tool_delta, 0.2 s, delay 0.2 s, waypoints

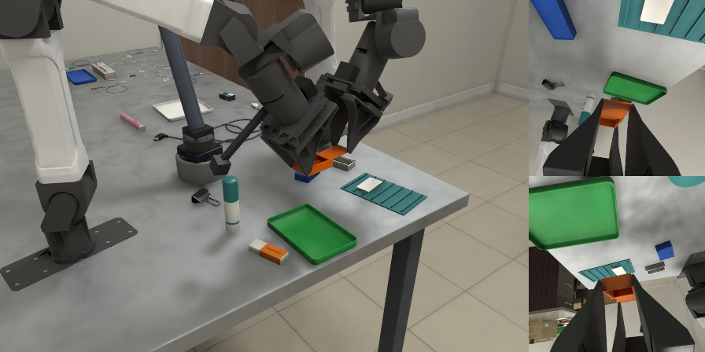R 48 336 641, 46 80 38, -62 -1 78, 35. L 132 332 713, -45 81 -37, 67 3 -75, 31. Camera 440, -1 48 88, 100 2 0

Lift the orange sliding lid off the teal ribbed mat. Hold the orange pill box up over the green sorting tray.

R508502498499502500490 L494499506500502499490
